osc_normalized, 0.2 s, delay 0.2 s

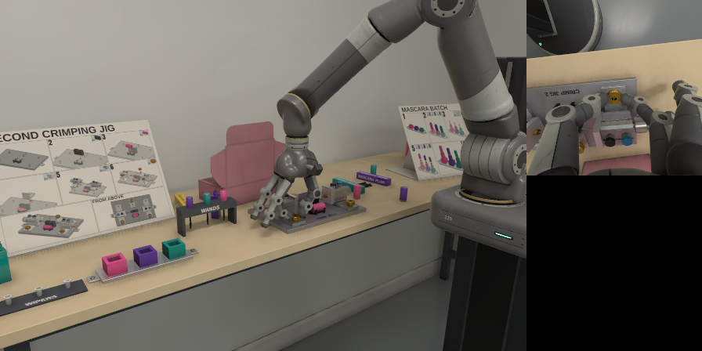R 373 -342 896, -1 0 -100, 99 -16 0, 19, tips 0 -22 174, 30 104 172, 0 21 177, -30 105 172. Base. Camera 1048 453 1283, -56 -78 -27, -81 58 0

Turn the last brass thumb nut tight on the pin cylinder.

[-0.001, 0.003, 0.002, -0.011, 0.001, -0.115, 1.00, 0.000, -0.003, 0.006, 0.000, 0.002, -0.006, 0.000, 0.006, 0.013, 0.000, -0.016, 0.008, 0.000, 0.000, 0.000]
